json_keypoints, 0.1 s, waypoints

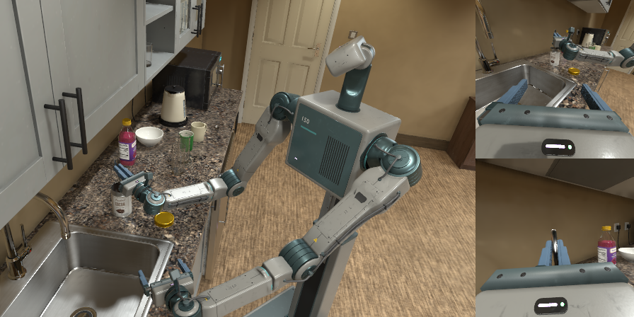R 610 -568 210, 25 -92 30, -97 -26 0, 10. L 697 -69 159, -17 -97 -18, -98 18 0, 110. Camera 1091 632 1028, -58 -64 -50, -78 62 11
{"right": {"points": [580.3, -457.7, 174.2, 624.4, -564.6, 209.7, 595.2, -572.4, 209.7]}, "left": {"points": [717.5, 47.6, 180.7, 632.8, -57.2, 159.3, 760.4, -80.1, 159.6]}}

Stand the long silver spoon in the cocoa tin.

{"right": {"points": [578.6, -456.5, 134.5, 617.8, -564.8, 169.7, 598.4, -569.9, 169.7]}, "left": {"points": [717.8, 47.5, 180.2, 633.0, -57.3, 159.6, 760.6, -80.3, 159.4]}}
